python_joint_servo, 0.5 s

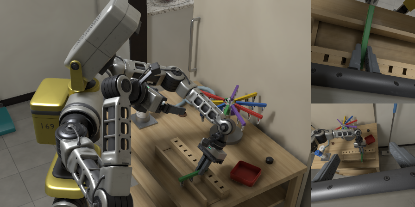R joints 89 59 -22 132 -74 90 37, 319 -152 546, 58 60 -55, 70 -72 -5, 110. L joints 72 23 -100 59 -65 79 -116, 444 107 53, -44 -30 -85, -57 82 0, 11. Torso joints 481. Base. Camera 368 -1201 1236, -6 83 -55, 100 8 1
right.servo_j([1.548, 1.032, -0.392, 2.298, -1.288, 1.564, 0.649])
right.gripper.move(0.110)
left.servo_j([1.255, 0.398, -1.743, 1.025, -1.132, 1.383, -2.024])
left.gripper.move(0.011)
torso.move(0.481)
base.move(0.000, 0.000, 0.000)

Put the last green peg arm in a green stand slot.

right.servo_j([1.549, 1.031, -0.393, 2.298, -1.288, 1.564, 0.649])
left.servo_j([1.330, 0.459, -1.721, 1.145, -1.120, 1.422, -1.938])
left.gripper.move(0.000)
